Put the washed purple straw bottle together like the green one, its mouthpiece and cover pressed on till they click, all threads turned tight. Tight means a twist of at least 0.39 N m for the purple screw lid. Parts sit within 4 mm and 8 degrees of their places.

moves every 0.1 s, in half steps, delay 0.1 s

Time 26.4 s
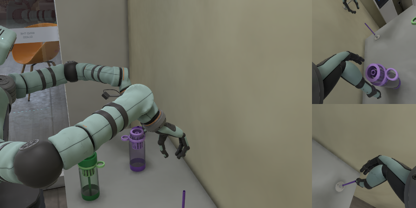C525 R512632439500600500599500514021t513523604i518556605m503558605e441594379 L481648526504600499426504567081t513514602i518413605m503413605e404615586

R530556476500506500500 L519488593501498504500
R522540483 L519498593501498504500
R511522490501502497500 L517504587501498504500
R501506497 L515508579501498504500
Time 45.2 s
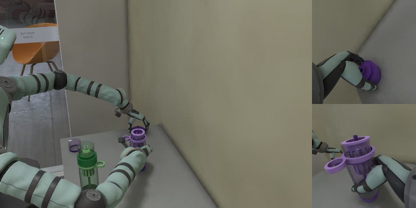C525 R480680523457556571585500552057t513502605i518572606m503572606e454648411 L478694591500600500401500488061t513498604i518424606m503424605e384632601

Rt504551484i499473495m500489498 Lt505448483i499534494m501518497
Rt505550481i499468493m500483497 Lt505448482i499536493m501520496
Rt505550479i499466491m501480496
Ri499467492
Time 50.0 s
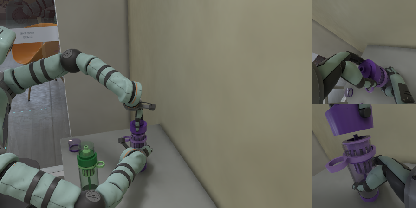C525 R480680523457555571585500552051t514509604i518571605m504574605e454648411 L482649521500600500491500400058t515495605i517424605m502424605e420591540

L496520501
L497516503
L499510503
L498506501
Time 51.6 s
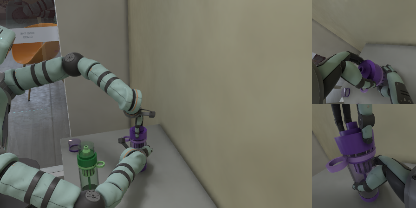C525 R480680523457555571585500552051t514509604i518571605m504574605e454648411 L482654521500600500483500401058t512495605i517424605m502424605e420593542

L497504503500580500500
L497504503498592501500
L497502503498598501500t504451484i499533494m501518497
L497502503500600500500
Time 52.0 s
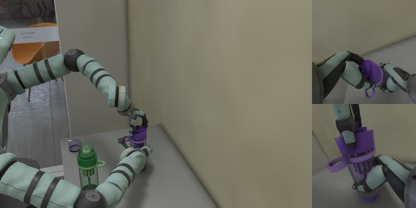C525 R480680523457555571586500552051t514509604i518571605m504574605e454648411 L482654521500600500426500433058t511495604i519425605m504424605e417597562

L497502503500600500500
L497502503500600500500t506452484
L499504503500600500500
L499504504498600501500
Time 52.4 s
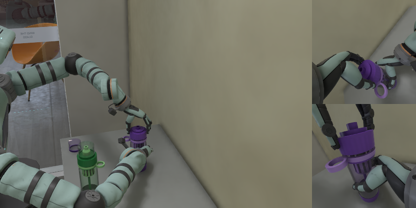C525 R480680523457555571586500552051t513509604i518571605m504574605e454648411 L482655521500600501400500501059t511495604i520425606m504424605e410607578

L499502504498598501500
L499502504500598500500
L501502502500600500500
L501502502498600501500t506452484i497533494
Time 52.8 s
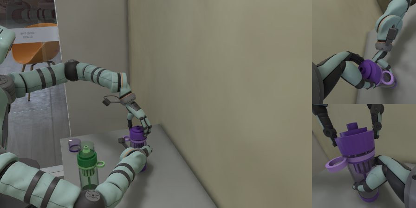C525 R480680523457555571586500552051t514509604i518571605m504574605e454648411 L482655521500600501427499568059t512495604i520425605m504424605e408617582

L501502502498600501500
L501502502500600500500
L501502502500600500500
L500502500500596500500
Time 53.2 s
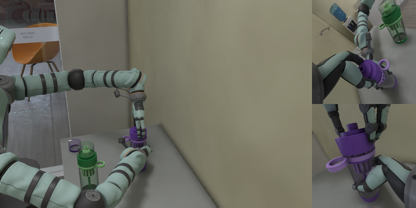C525 R480680523457555571586500552051t514509604i518571605m504574605e454648411 L482655522500600500492500600058t516495605i517424605m503425605e416622570

L500500500500586500500e548494382
L500500500502572499500t500452484
L496502499502542499500
L494502500502516499500
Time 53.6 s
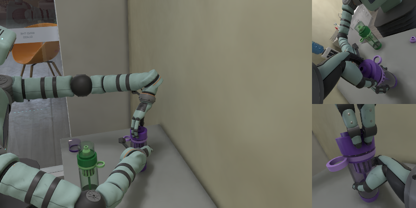C525 R480680523457555571585500552051t514509604i518571605m504574605e454649411 L482655522500600500541500591058t517495605i517424605m503425605e423619550

L495502504
Lt499452484
hold
L496498499500500500500
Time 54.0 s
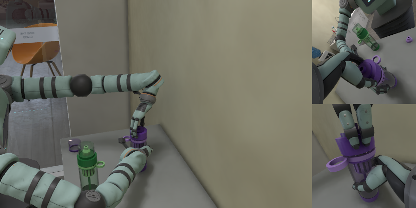C525 R480680523457555571586500552050t514509604i518571605m504574605e454649411 L482655522500600500543500590058t516495605i517424605m503424605e423618548

Lt498452484i500534494
Rt502549480
hold
hold
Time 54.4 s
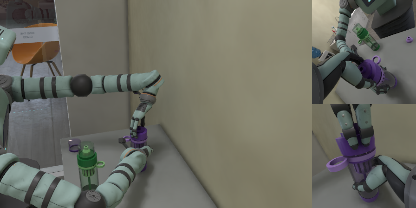C525 R480680523457555571586500552050t513509604i518571605m504574605e454649411 L482655522500600500543500590058t513495604i519424605m504424605e423618549

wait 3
Lt502454486i498532495
L496500501t500477497i499516499m500509499
L497502503t500501500i501500500m500500501
Li500499500m500499500
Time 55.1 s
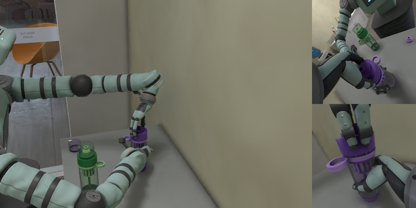C525 R480680523457555571586500552050t513509604i518571605m504574605e454649411 L482655522500600500543500590060t513495604i519423605m504423605e423618548

Lt499501500i500499500m500499500
Lt499501500i499499501m500499500
Lt499503499i499498500m500498500
L496498501500502500500t500508499i499493500m500491500e501504479
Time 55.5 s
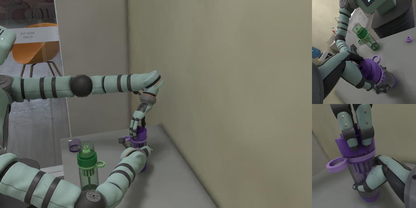C525 R480680523457555571585500552050t513509604i518571605m504574605e454649411 L483655522500600500543500590065t513497604i519419605m504421605e424619548

L496498501500498500500t500512499i499490498m500489500
L494500500500472500500t501510500i499493499m500492500
L492498501502444499500m500497500
L492498502500424500500t500501500i499500500
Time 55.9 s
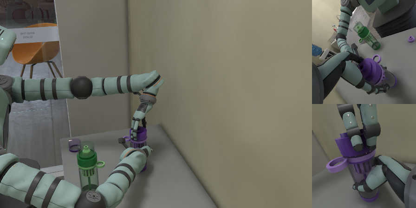C525 R480680523457555571585500552050t513509604i518571605m504574605e454649411 L483655522500600501530499596081t513510603i518411604m504410606e421625557

L494498502498410501500t500499500
L496498501498404501500m500501500
L496498499497404499500i500502501m500502500
L496498499499404498500i500502501
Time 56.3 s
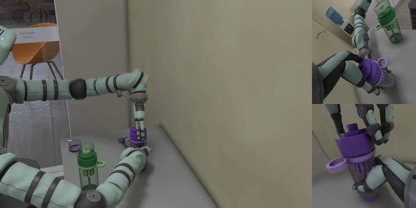C525 R480680523457555571585500552050t513509604i518571605m504574605e454649411 L482655522500600501463499593081t513509604i517411604m504411606e412632575

L497498499500406500500
L497498497498406501500e489488518
L497498497497404499500
L499498498499404498500
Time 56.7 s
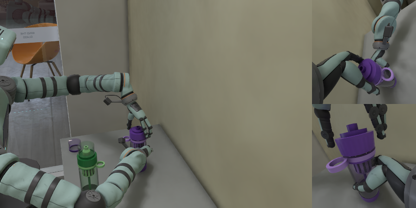C525 R480680523457555571585500552050t513509604i518571605m504574605e454648411 L481656522499600501411499546081t513509603i517412605m504412606e409629580

L500498500500404500500
L499496498500404500500
L499496498500404500500
L499496498500404500500
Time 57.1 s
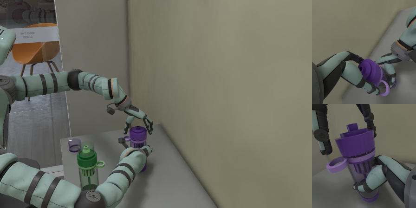C525 R480680523457555571585500552050t513509604i518571605m504574605e454648411 L482656521500600500403500476081t513509603i517412605m504412606e414619573

L499498498500404500500e535440426
L499498498500404500500
L500496500502406499500
L500496500502416499500
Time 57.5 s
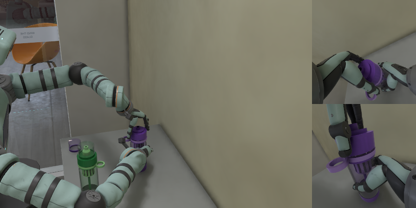C525 R480680523457555571585500552050t513509604i518571605m504574605e454649411 L482656521500600500443500418081t513509603i517413605m504412606e421606556

L498496501500432500500e511458423
L498496501500462500500
L498494501500488500500
L496496501500498500500
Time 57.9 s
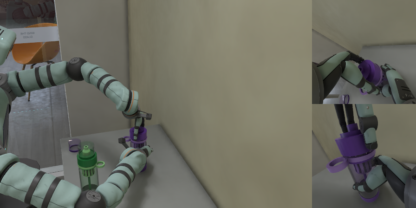C525 R480680523457555571585500552050t513509604i518571605m504574605e454648411 L482656521500600500481500402081t513509603i517413605m504412606e422600546

hold
hold
Lt500493501i500503501m500502500
Lt500488501i500508501m500508500e499496496
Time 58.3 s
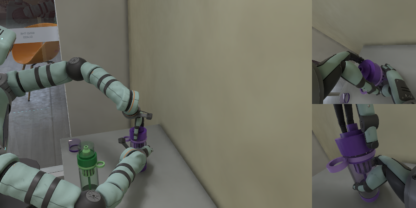C525 R480680523457555571585500552050t513509604i518571605m504574605e454648411 L482655521500600500481500402081t513507604i517413605m504412606e422600546

Lt500485501i500511501m500511500
Lt500488500i500510500m500511500e498492494
Li500508499m500512500
L498498501500502500500t500497500i500498500m500499500
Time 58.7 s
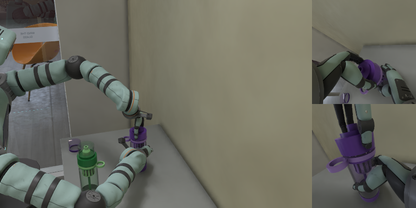C525 R480680523457555571585500552050t513509604i518571605m504574605e454649411 L482655521500600500481500402062t513497604i517423606m504423606e421598545

Lt500479499i500508501m500504500
L498496501500506500500t502461493i500521500m500510499
L499498503500532500500t504452485i499532496m500518497
L497498503498560501500
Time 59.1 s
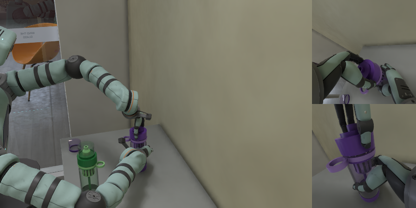C525 R480680523457555571585500552050t513509604i518571605m504574605e454649411 L482655521499600501471500404059t514494605i518423606m503422605e421598548

L496498506498584501500t503453484i499532496m501518497
L497500503497600499500e479558599
L497500503497606499500
L497500505500606500500
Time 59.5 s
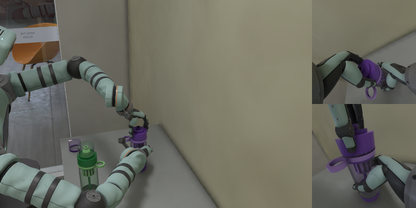C525 R480680523457555571585500552050t513509604i518571605m504574605e454649411 L482656521499600500416499446058t515494605i517423606m503423605e416608568

L497500505500606500500
L499500504498606501500
L499500504498606501500
L499500504497606499500
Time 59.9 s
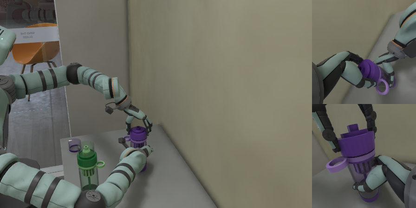C525 R480680523457555571586500552050t513509604i518571605m504574605e454649411 L481656521499600501403499522058t515494605i517423606m503423605e409619581

R496504499499500498500 L501500504497606499500t500453484
L501498504498606501500
L503498503500606500500
L503500501500606500500
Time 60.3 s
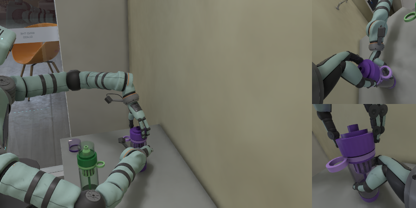C525 R480680523457556571586500552050t513509604i518571605m504574605e454648411 L482656522500600501448499585058t515494605i518423606m503423605e410626579

R494504500 L503500501500608500500
L502498499500606500500
L502498499500594500500
L500498500500576500500
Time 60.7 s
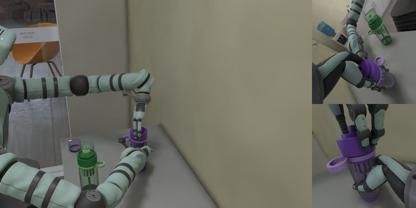C525 R480680523457556571586500552050t513509604i518571605m504574605e454648411 L482656522500600500521500598058t515494605i518423606m503423605e420623560

L497498499500544500500
L497498499502516499500
Rt503549480i500468493m500481496 Lt499454484
hold
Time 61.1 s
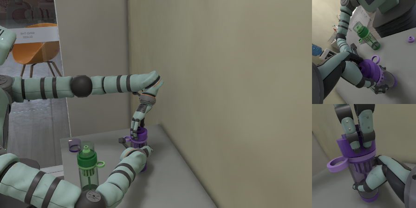C525 R480680523457555571586500552050t513509604i519571605m504574605e454648411 L482656522500600500540500592058t515493605i518422606m503422605e423620550

L496498501
hold
R492502502
hold
Lt499460489i499528497m501516498
L496498499t498482498i500512500m501507500
Lt500501500i499500500m499500500
Lt500501500i499499500m499499500
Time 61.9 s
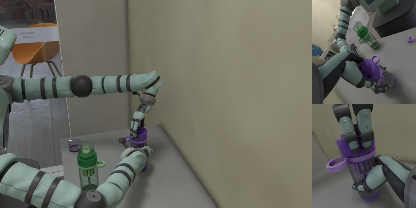C525 R480681523457555571586501552050t514509604i520571605m504574605e454648411 L482656522500600500540500592061t516494605i519421606m504421605e423620551

Lt499501500i499499501m499499500
L496498501500502500500t499501500i499499501m500498500
Lt499503499i499497500m500496500
L496498499t498510499i499494498m500491500
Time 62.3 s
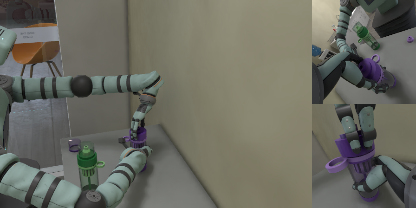C525 R480681523457556571586500552050t514509604i521570605m504574605e454648411 L482656522500600500541500591067t515497605i518416606m503418605e423619550

L496498499500498500500t498515498i499493498
L496498501500476500500t498511499e490526535
L494498502500444500500t499505500i500498500
L493498504499418498500t499500501
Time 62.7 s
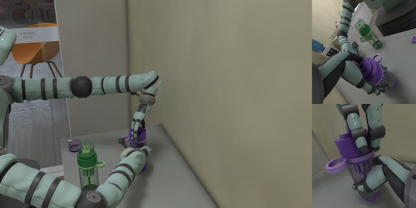C525 R480681523457556571585500552050t513509604i521570605m504574605e454649411 L482656522499600501521499598081t513511603i517410604m503411605e421625559

L495496504499402498500
L496496499497396499500m500501500
Rt504550480i496469493 L495498497497394499500m500502500
L497498499497394499500
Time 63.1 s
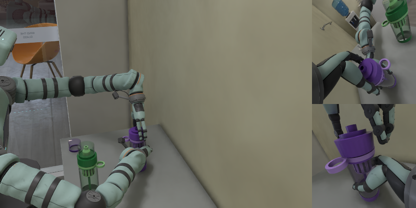C525 R480681523457556571585500552050t513509604i520570605m504574605e454649410 L482656522500600501447499585081t513509603i518410604m503411605e411629578

L497498499498394501500i500502501
L497498497498394501500e496470508
L497496497500394500500
L499496496500394500500
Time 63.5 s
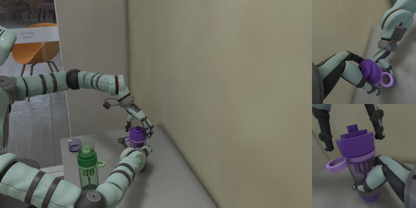C525 R480680523457556571585500552050t513509604i519571605m504574605e454649411 L481656521499600500402499522081t513509603i518412605m503412605e409622581

L499498498499394498500
L500496500502394499500
L500496500502394499500
L499496498502394499500e536438409
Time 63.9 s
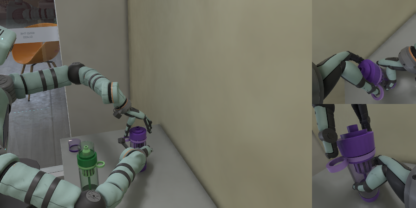C525 R480680523457556571585500552050t513509604i519571605m504574605e454649411 L482656521500600500416500445081t513509603i518412605m503412605e416611568

L499496498500394500500
L500494500500398500500
L498498501501404502500e517456389
L496500501503410503500e506446368
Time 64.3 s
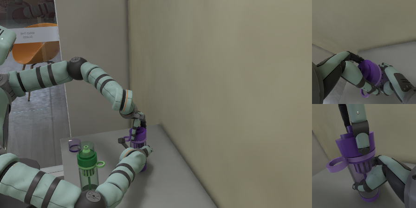C525 R480681523457556571586500552050t514509604i519571605m504574605e454649411 L482657521499600500478499403081t513509603i518412605m503412605e421599547

L496496501503418501500e494458363
L500488500501442496500
L500490500499474496500
L497498503
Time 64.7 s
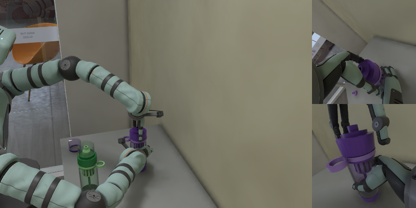C525 R480681523457555571586499552050t514509604i519571605m504574605e454648411 L482656521500600500521500402081t513509603i518412605m503412605e421593527

L497498505
hold
Lt500491501i500505501m500506500
Lt500485501i500511501m500511500
Lt500486501i500512500m500512500
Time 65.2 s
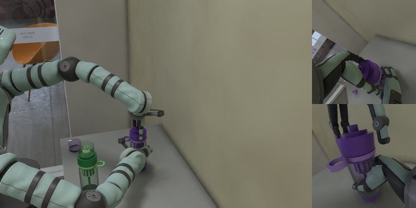C525 R480681523457556571586500552050t514509604i519571605m504574605e454648411 L482656521500600500521500402076t513504604i517416606m503416605e421593527

Lt500488500i500509499m500512500
Lt500493500i500502500m500502500
Lt501474497i500513501m500507499
Lt503457490i499525499m501514498
Lt503453486i499531497m501517497
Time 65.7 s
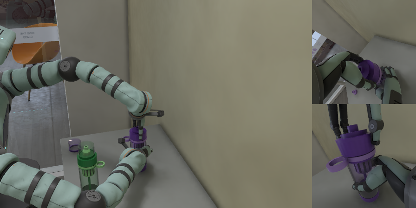C525 R480681523457556571586499552050t514509604i519571605m504574605e454648411 L482656521500600500521500402059t513494605i518423606m503422605e421593527

Lt503453484i499533495m501520497
Lt503453484
hold
Lm501520497
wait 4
L495498504
hold
hold
